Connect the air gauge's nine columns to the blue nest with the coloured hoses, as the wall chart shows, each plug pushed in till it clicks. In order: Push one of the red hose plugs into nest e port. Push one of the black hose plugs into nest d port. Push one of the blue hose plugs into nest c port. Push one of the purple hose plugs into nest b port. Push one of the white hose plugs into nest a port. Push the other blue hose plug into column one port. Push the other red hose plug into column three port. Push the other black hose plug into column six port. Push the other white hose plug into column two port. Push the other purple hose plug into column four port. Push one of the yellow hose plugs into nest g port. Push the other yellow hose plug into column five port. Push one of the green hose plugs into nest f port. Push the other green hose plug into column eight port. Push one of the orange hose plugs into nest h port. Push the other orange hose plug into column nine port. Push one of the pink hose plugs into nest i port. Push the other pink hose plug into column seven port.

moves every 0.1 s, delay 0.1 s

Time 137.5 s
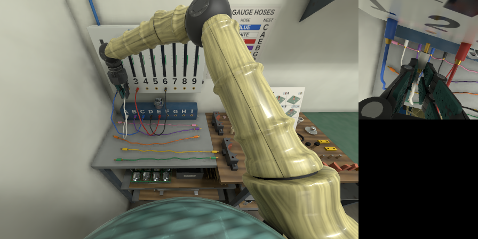C545 R416605414500600506600500500013e514510351

hold
R499499503
R498498507
R498499508
R499500507
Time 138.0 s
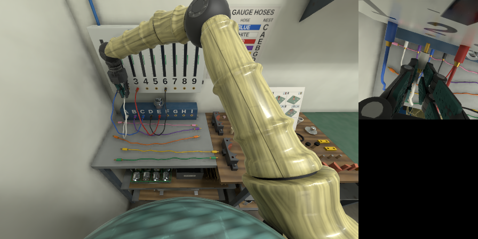C545 R416605416500600506600500500013e514511351

R500502506
R500503506e499507504
R499502506e499508504
R499500506
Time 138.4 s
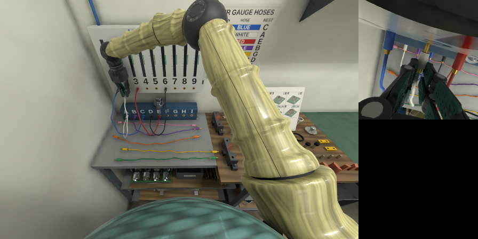C545 R416606419500600506600500500013e513513352

R500499504
hold
hold
R500499506503500500500
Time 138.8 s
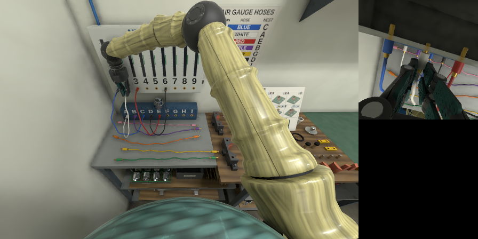C545 R416606420500600506600500499013e513514353

R500498511505500500500
R500498513505500500500
R500498514
R500499514
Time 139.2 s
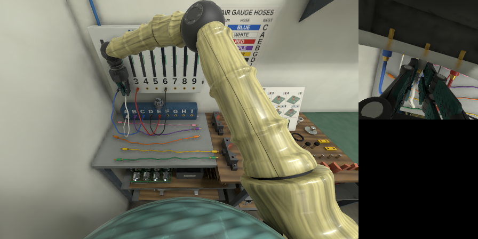C545 R416605422501600509600499499013e512514353

R500499510
R500500505
R500500503
R500499502
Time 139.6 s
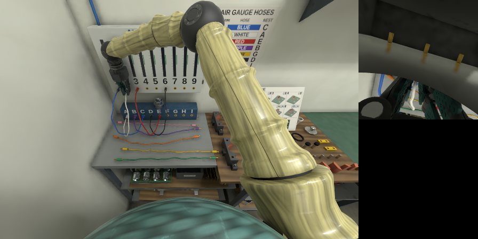C545 R416605423501600509600500499013e511514353

hold
hold
R500499500
R500499499501500500514
R500499498
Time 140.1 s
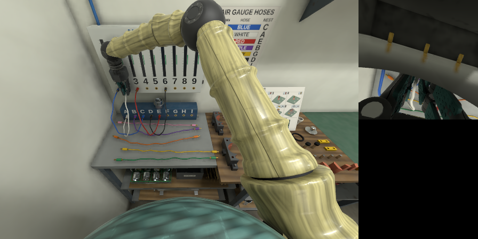C545 R416605422500599510600500499013e512514352

hold
hold
hold
hold
R504484490496501500500
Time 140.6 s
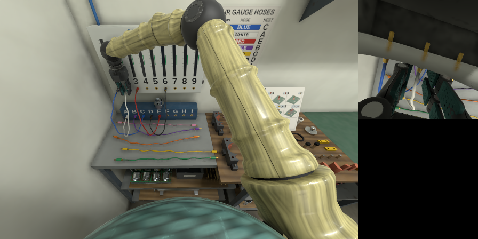C545 R416605422500599511600500499027e512513352

R509470482493504500504e515487498
R522472482494510500500
R534485487496515500507
R540494492497517501500
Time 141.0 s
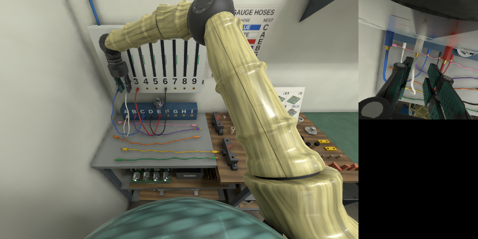C545 R420597417501600504600500492032e518508351

R541498495498518500503e534481495
R541500494499518500500e532482494
R541500494499518500500e530482492
R541499494499518500500e529483491
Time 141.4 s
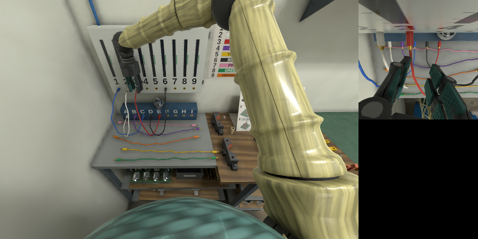C545 R437596413500600502594500467038e531499348

R540499495499518499505e528484491
R540499495499518499500e526484490
R539499495500518500503e526484488
R541500495500518500500e526485488
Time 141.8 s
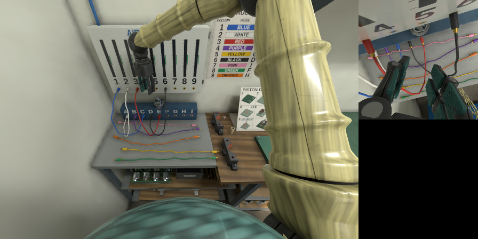C545 R455595411501600501582500443043e544491343

R541499495499518500503e525486488
R540500495499518500500e524486487
R540501495500518500500e523487487
R541504494500518499503e523489487
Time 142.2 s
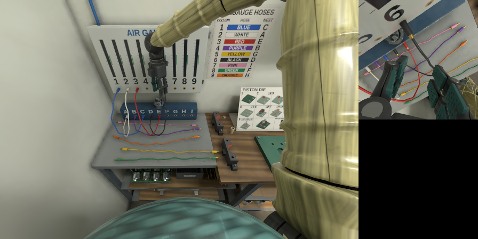C545 R472596408500600500563500423049e555485338

R543507494499518499505
R544514494499518500500
R545521495500517500500e521495492
R542529494500514500500e519500497
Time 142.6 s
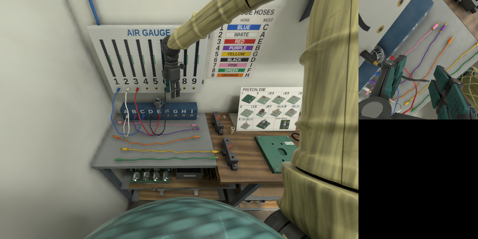C545 R491599406500600500540500408054e565480332

R539534495500512500500e515504501
R535539496500510499500e510508505
R531542496500508499500
R529544495500506500500
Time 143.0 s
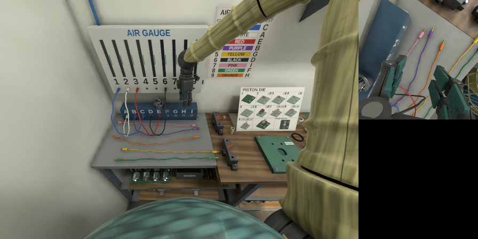C545 R508613403500600500522500403054e572482332

R527544496500505500500e505514512
R523545497500505500500e502517515
R518547498500504500500e497519518
R512548498500503500500e491521520
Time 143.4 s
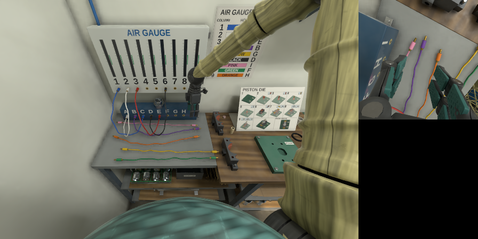C545 R519633402500600500514500401054e574488338

R506546498e488522520
R503534499e489518516
R500521500e492511510
R500508500e496505504
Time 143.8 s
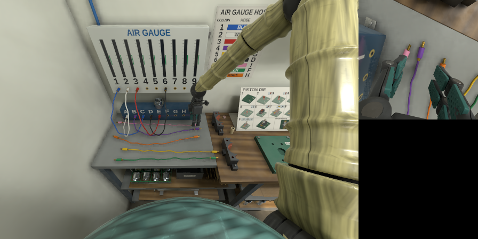C545 R523652401500600499511499401054e570497345

R500502499e498502501
hold
hold
R499512500500500499484
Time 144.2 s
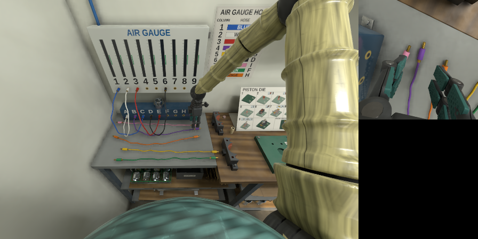C545 R523654401500600500511500401054e569498347

R499523499500500498472e485512511
R498527500500500498500e485515513
R498524500501499498495e486514511
R500521499e489512509
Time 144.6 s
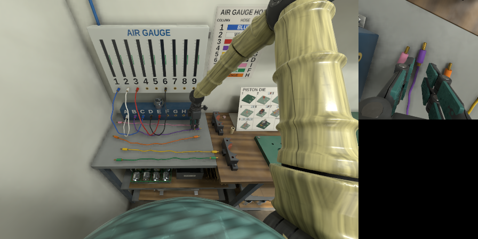C545 R523662401502600499511499401026e565503350

R500517499e492510507
R499509500e495506504
Re498502501
hold
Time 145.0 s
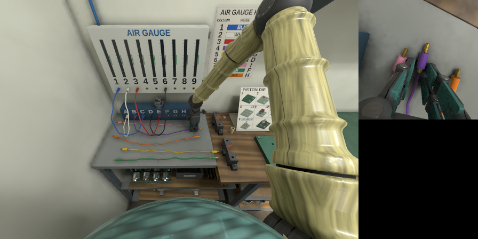C545 R523669401503600500512500401024e561507354

R500499499500500500476
hold
R500500500
hold
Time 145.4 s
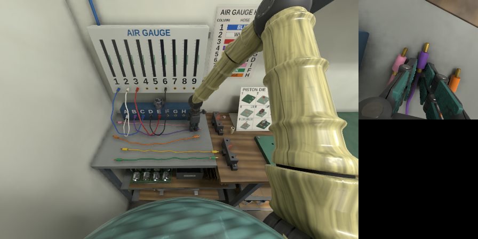C545 R523669401503600500512500401014e561507354

R500500500
hold
hold
R499485498
R497471494500498500500
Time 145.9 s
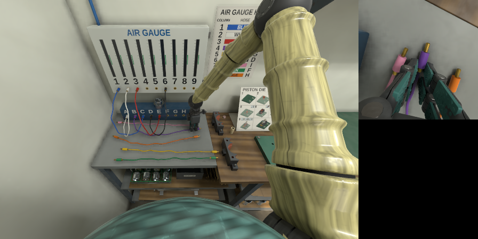C545 R523668400503600500512499401013e561507354

R492470480500493500500
R487478466500489500500
R483484460500487500500e492477484
R482487458499486500500e492480486
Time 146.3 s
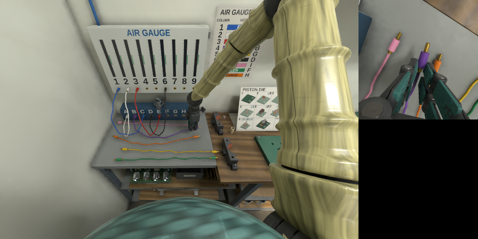C545 R519657391503600501523501403013e560496347

R483488456499485500500e489481486
R482488457499485500500e487481485
R481487457499486500500e486481484
R479486458499485500500e486482483
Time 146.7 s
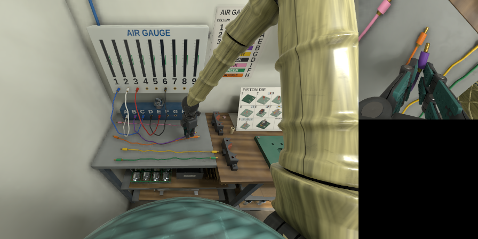C545 R511652372503600501544500410013e554487340

R476483461500484500500e488482484
R472480465500483500500e491484484
R465476473499483500500e495487487
R460473481499483499500e500491490
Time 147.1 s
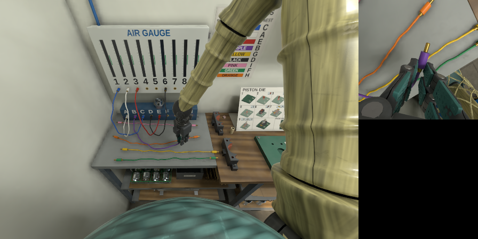C545 R499644357502600502564500423013e547479332

R457471490500483500500e504495495
R457470497500484500500e505499498
R456470501500485500500e503501501
R455470502500485500500
